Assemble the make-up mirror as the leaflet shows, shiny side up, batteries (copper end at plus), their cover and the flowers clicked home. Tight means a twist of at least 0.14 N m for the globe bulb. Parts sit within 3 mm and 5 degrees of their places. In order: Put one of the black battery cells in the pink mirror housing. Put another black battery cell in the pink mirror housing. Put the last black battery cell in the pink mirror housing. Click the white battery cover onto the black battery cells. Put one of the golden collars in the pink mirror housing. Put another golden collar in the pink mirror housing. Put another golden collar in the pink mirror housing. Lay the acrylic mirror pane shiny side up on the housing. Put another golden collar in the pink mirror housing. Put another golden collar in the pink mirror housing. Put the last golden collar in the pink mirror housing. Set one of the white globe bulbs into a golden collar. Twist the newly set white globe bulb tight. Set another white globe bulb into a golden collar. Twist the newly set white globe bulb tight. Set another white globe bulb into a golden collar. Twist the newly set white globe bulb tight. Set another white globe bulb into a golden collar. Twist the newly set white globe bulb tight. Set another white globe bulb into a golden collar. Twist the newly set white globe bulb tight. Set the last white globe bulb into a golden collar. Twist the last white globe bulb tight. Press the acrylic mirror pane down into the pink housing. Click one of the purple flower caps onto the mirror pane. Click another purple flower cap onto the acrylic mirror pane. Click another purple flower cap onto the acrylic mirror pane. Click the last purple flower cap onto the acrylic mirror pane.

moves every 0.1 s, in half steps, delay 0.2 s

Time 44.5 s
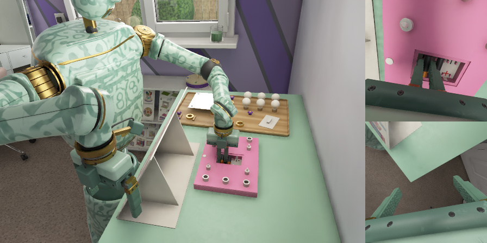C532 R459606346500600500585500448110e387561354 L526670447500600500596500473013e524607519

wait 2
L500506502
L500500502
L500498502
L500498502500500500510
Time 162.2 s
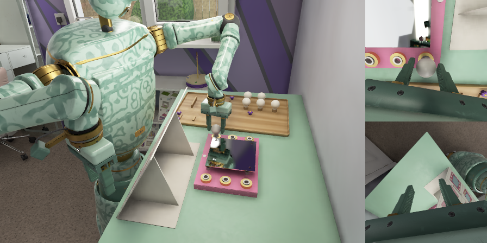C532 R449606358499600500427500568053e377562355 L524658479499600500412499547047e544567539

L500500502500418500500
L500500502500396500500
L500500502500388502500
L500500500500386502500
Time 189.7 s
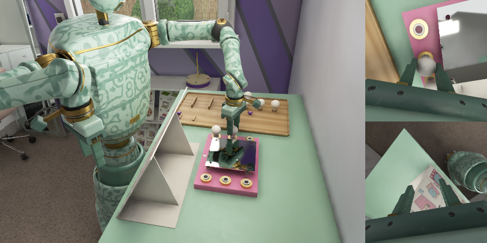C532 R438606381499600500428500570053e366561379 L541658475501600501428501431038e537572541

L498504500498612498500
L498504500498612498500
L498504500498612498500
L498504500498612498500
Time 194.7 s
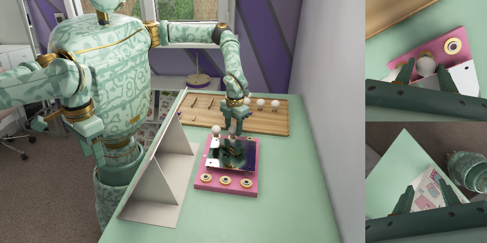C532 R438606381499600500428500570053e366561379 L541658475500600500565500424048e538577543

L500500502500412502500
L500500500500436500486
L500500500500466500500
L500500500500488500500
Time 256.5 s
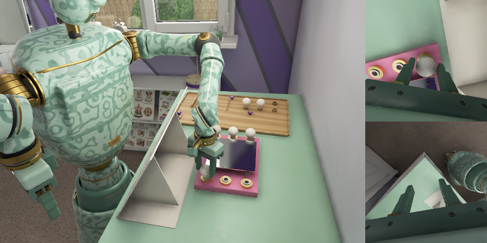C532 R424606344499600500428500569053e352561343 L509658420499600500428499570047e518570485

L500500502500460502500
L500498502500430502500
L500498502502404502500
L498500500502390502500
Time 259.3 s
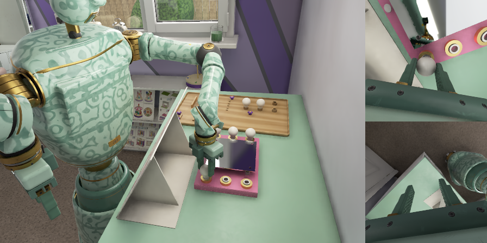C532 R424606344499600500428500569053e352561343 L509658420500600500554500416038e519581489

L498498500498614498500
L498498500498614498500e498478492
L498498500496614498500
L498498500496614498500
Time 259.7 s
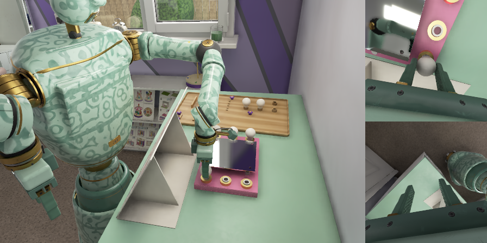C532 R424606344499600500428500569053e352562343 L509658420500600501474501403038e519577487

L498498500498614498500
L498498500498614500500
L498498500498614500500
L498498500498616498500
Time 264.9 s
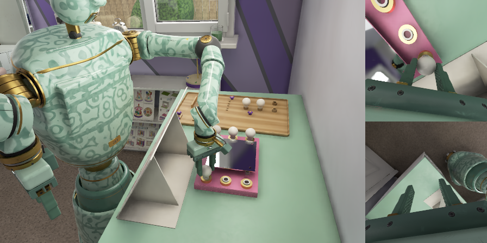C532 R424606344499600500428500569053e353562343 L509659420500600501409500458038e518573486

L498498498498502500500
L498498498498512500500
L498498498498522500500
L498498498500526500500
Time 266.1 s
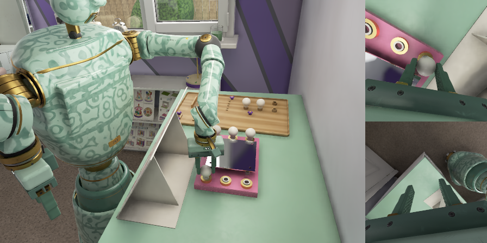C532 R424606344499600500428500569053e352562343 L509659420500600500400500494038e518572486

hold
L500498502500498500512
hold
hold
L498500500
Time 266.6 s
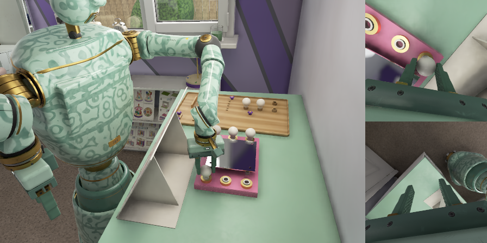C532 R424606344499600500428500569053e352562343 L509658420500600500401500490051e518572486

L498496500
L498476500
L500454504
L504448510
L513454522
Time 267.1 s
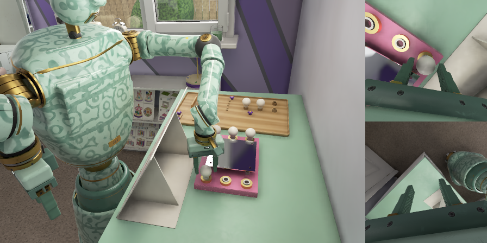C532 R424606344499600500428500569053e353562343 L509657420500600500401500489050e518571486

L529468547500496500500
L544480573500492500508
L554490589500488500500
L558494592500486500500
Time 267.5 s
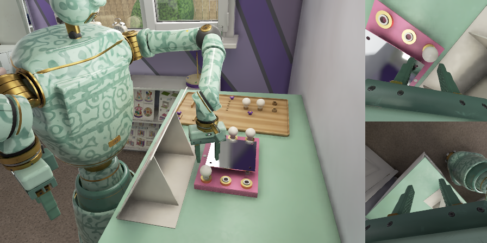C532 R424606344499600500428500569053e352562343 L511648423500600500401500489050e520565493

L559498594502484500500
L559500594502482500500
L558500592500480500500
L559500594500480500500
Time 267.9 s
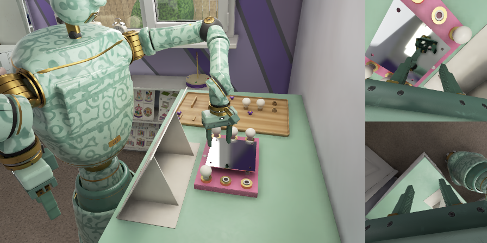C532 R424606344499600500428500569053e352562343 L524646444500600500402500478058e523563512

L559500594502480500500
L558500592502480500500e486498570
L558498592500482500500e484498564
L557498595500482500500
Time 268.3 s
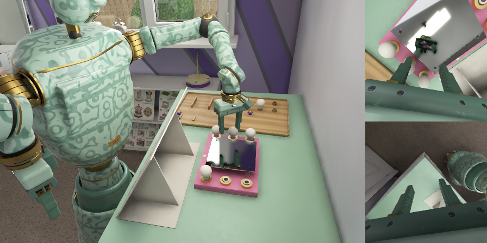C532 R424606345499600500428500569053e352562343 L537646464500600500407500464058e522564530

L559500594502480500500e480514563
L559500594502480500500e480520557
L558500592500480498500
L559500594500482498500
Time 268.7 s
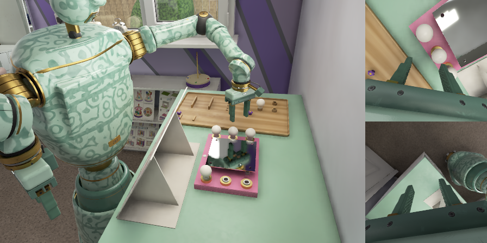C532 R424606345499600500428500569053e352562343 L549646483500600500412499452058e518565544

L559500594502482500500
L558498592502480500500
L558498592500480498500
L559500594500480498500
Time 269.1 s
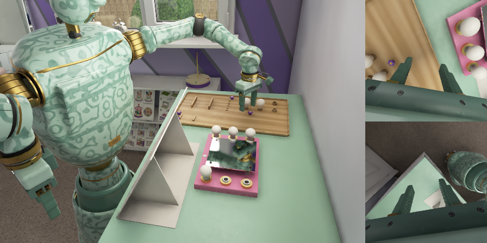C532 R424606345500600500428500569053e352561343 L561646503500600500420499440058e514568554

L559502594502482500500
L556508591502486500500
L556518589500490498500
L550528581500492498500
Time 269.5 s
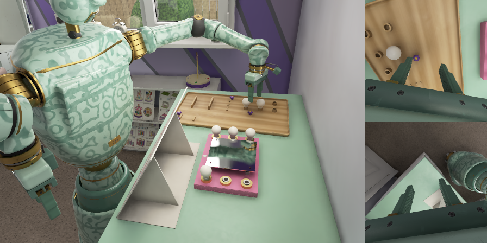C532 R424606345499600500428500569053e352561343 L572646520500600500428499430058e513570556

L533534553
L519534526
L506522508
L502508502502500498500
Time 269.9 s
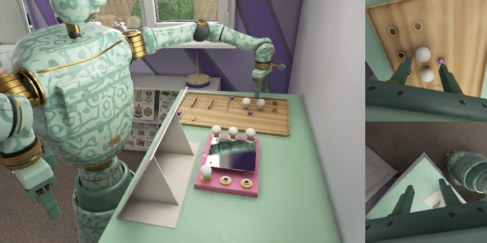C532 R424606345499600500428500569053e352561343 L583651539499600499434499425058e515575552

hold
hold
hold
L500500498
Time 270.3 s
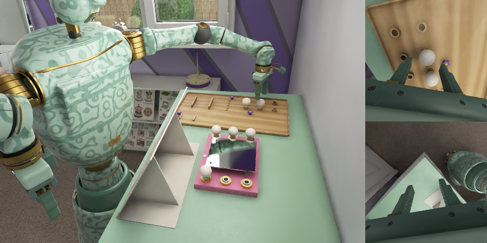C532 R424606345499600500428500569053e352561343 L584654540500600500434500425058e516576550

L500512498
L500526496500498500500
L500536496
L500536498
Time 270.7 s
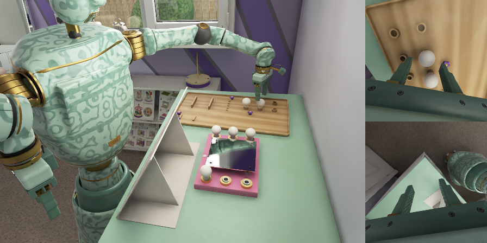C532 R424606344499600500428500569053e352561343 L585656539500600500434500425058e516577550

L500528500
L500520500
L500510500
hold
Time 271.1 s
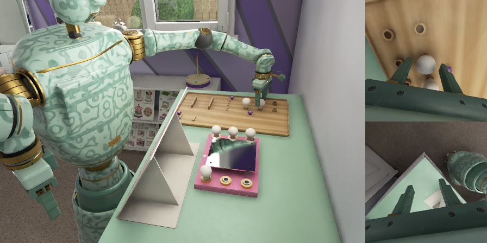C532 R424606344499600500428500569053e352561343 L585663539500600500434500425058e517581547

hold
L498498500500500500460
L498498502500500500460
L500498502500500500460
L500500500500500500490
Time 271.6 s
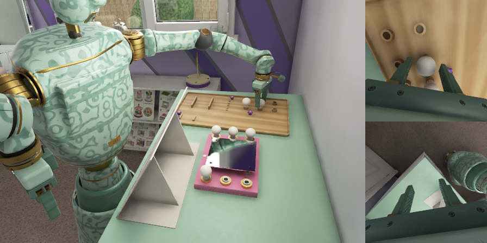C532 R424606344499600500428500569053e352561343 L585664539500600500434500425057e517582546

L500500498500500500490
L498500500500500500490
hold
hold
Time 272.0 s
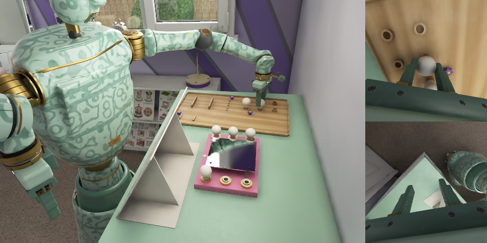C532 R424606344499600500428500569053e352561343 L585664539500600500434500425038e518582546

hold
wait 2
L500476500
L498450498500498500500
L494420492500492500500
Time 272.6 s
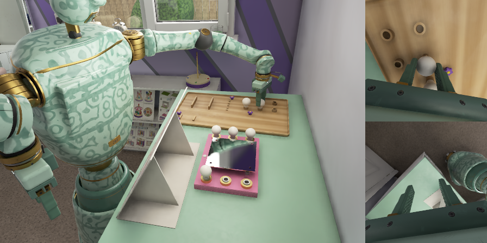C532 R424606344499600500428500569053e352561343 L584664539500600500434500425038e517582546

L488408484500488502500
L479412465498478502500
L470430443498466502500
L462452421500456502500
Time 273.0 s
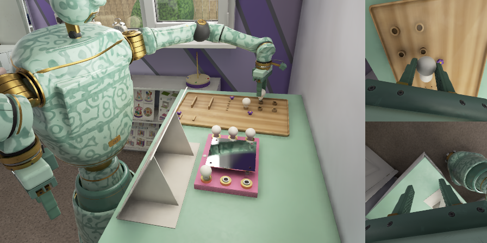C532 R424606345499600500428500569053e352561343 L584650537500600500438500421038e515574552

L455472407500448502500
L451488399498442502500
L451496399498442504500
L449498397498442504500
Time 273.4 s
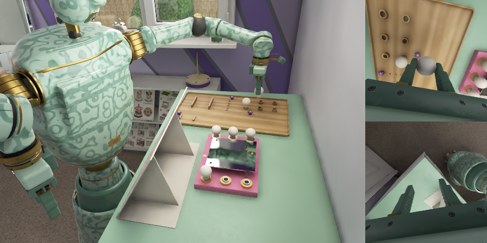C532 R424606344499600500428500569053e352561343 L575638519501600501469501405038e513569555

L449498397498440502500
L449498397498440502500
L451498397498440502500
L451500399500440502500e521494449
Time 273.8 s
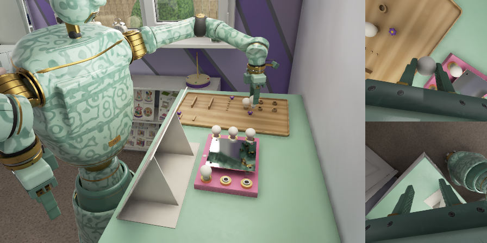C532 R424606344499600500428500569053e353561343 L565638498501600500512500401038e515568551

L449500399500440502500e520492443
L449498397500442502500
L451498399498442502500
L451500399498440502500
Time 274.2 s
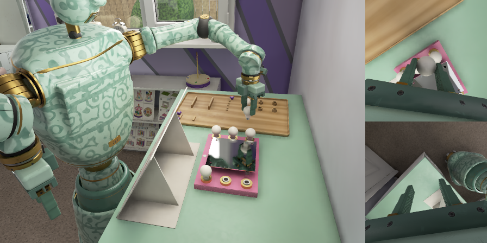C532 R424606344499600500428500569053e353562343 L556638479500600501548500412038e520567541

L451500399498440502500
L449498399500440502500
L449498399500440502500
L451498399500442502500
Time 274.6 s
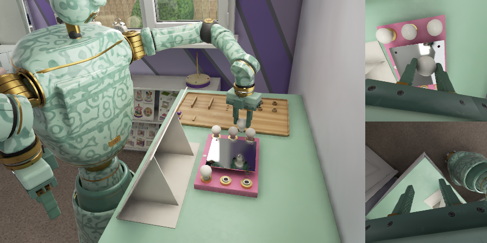C532 R424606344499600500428500569053e353561343 L546638458500600500580500440038e523568526

L451500399498442502500
L451506401498448502500
L451514405500454500500
L458530415500468500500
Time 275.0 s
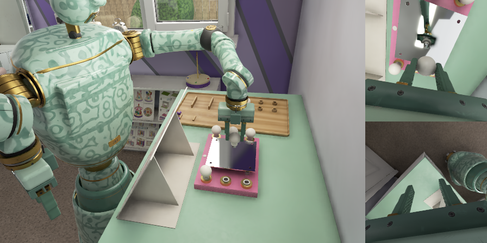C532 R424606344499600500428500569053e353561343 L534639433500600500599500484038e524570507

L466546431500480500500
L481552458498490500500
L494546482
L500526498
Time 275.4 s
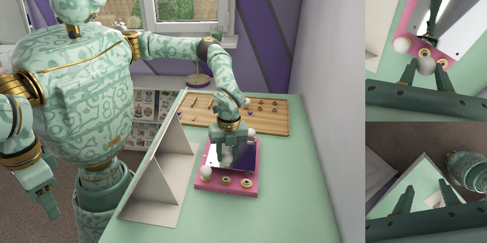C532 R424606344499600500428500569053e353562343 L526646417500600501600500505038e520576489

L500508502
hold
hold
L502516502
L502532500500498500500
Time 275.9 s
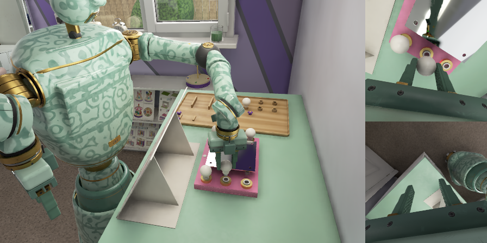C532 R424606344499600500428500569053e352562343 L525651416500600500600500505038e518580487

L500534500
L500524502
L500512502
L500506500500504500500
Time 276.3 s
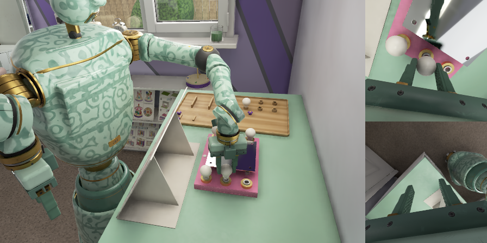C532 R424606344499600500428500569053e352562343 L525656416500600500600500506038e518583486

L500502500500522500500
L500502500500546498500
L500502500500576498500
L500502500498598498500
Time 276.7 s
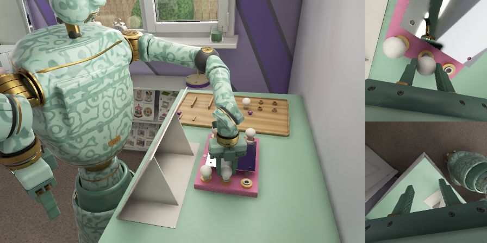C532 R424606345499600500428500569053e352562343 L525657416500600500600500500038e518584486

L500502500498610498500
L500502500498612496500
L500502500498612496500
L500502500498612496500
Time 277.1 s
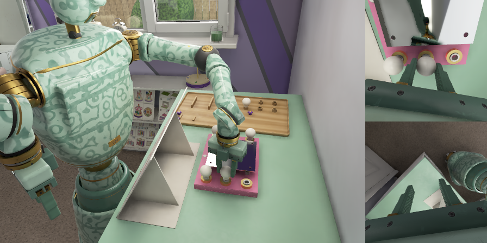C532 R424606344499600500428500569053e352562343 L525657416499600500580501440038e518582485

L500502500496612496500
L500502500496612496500
L500502498494612496500
L500502498494612498500
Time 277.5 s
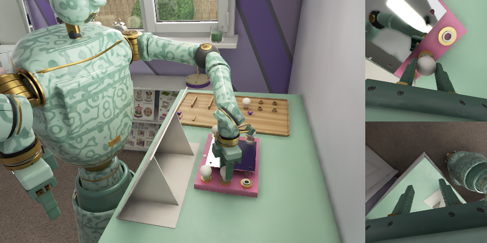C532 R424606344499600500428500569053e352562343 L525657416499600502512502401038e517580484

L500502498496612498500
L500502498496612498500
L500502498496612500500
L500502498496614500500
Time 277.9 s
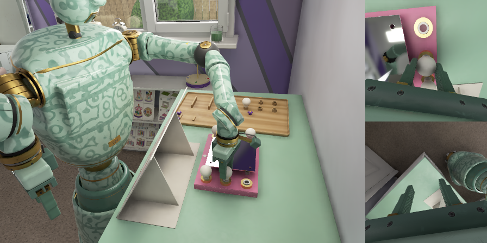C532 R424606345499600500428500569053e353562343 L526658416500600501437501422038e517578483

L500502498496612500500
L498502498498612500500
L498502498498612498500
L498502498498612498500
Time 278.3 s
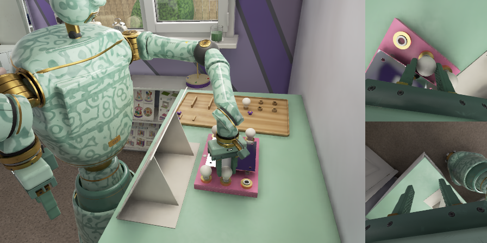C532 R424606345499600500428500569053e352562343 L526658416500600500400500491038e517576483

L498502498498612498500
L498502498498612498500
L498502498498612498500
L498502498496612496500
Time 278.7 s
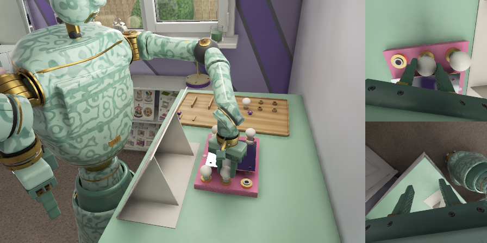C532 R424606345499600500428500569053e353562343 L526658416500600501425499566038e517575483

L498502498496612496500
L498502498496612498500
L498502498496612498500
L498502498496610498500
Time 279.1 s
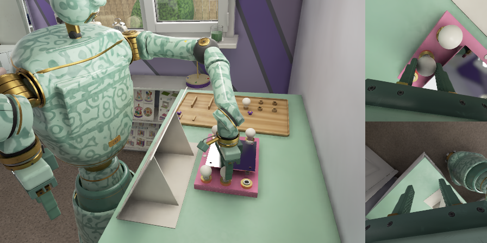C532 R424606344499600500428500569053e352562343 L526658416500600501485499599038e516574482

L498502498496590500500
L498502498496566500500
L498502498496536500500
L498502498498516502500
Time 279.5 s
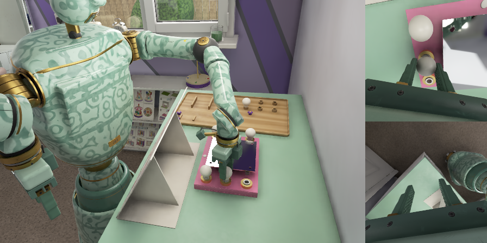C532 R424606344499600500428500569053e352562343 L526658416501600501563499577038e516573481

L498502498498504502500
hold
hold
L498500498498500502510
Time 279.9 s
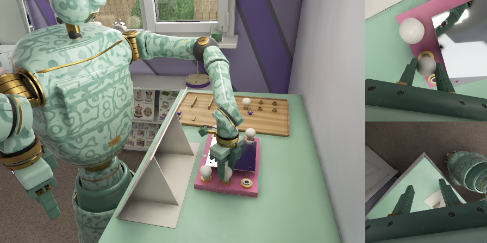C532 R424606345499600500428500569053e352562343 L526658416501600501575499566038e516573481

L498500498498496502509
L498498500498478502500
L498498502498454502500
L500498502500426502500
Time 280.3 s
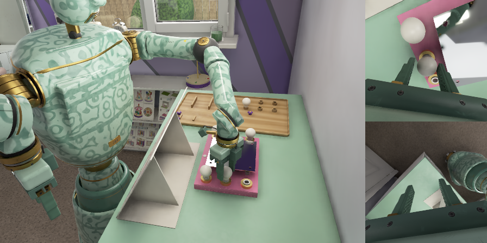C532 R424606344499600500428500569053e352562343 L526658416500600501575499567048e516573481

L500500500500404502500
L500498500500392502500
L500498500502390502500
L500500502502388502500
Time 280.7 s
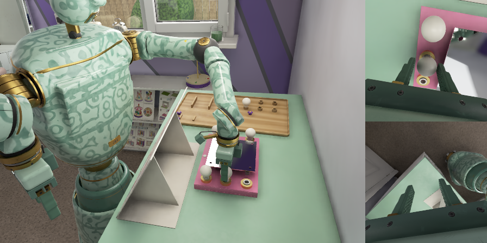C532 R424606344499600500428500569053e352562343 L526658416500600500525500597047e517574482

L498500500500388502500
L500498500500390502500
L500498502500390502500e502500500
L498500502502390502500
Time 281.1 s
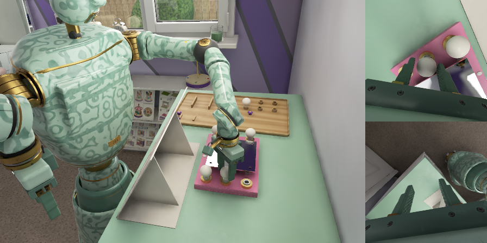C532 R424606344499600500428500569053e352562343 L526658416500600500447500585047e517575482

L498500500502390502500
L500498500500390502500
L500498502500390502500
L500500502500390502500
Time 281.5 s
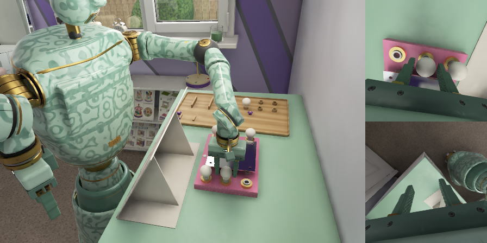C532 R424606344499600500428500569053e353562343 L525658416500600500402500521047e517575482

L498500500502390502500
L498500500502390502500
L500498500502390500500
L500498502500390502500
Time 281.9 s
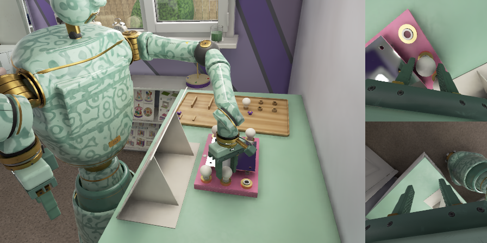C532 R424606344499600500428500569053e353562343 L525658416500600500417500444047e517577483

L500498502500390502500
L500500502500390502500
L500500500502388502500
L500500500502390502500
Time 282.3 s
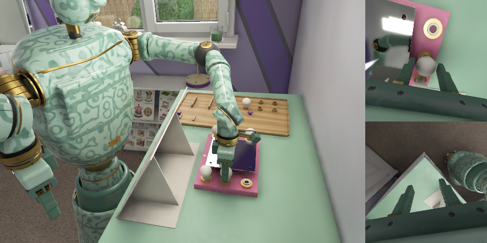C532 R424606344499600500428500569053e353562343 L526658416500600500483500402047e518578484

L498498500502390502500
L500500502500390502500
L500500502500390502500
L500500502502390502500
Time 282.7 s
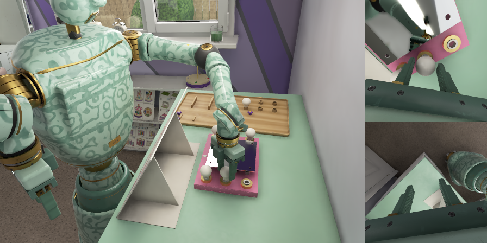C532 R424606344499600500428500569053e353562343 L526658416500600500559500419047e518580484

L498498500502394502500
L498500500500412502500
L500498500500436500487
L500498502500466500500
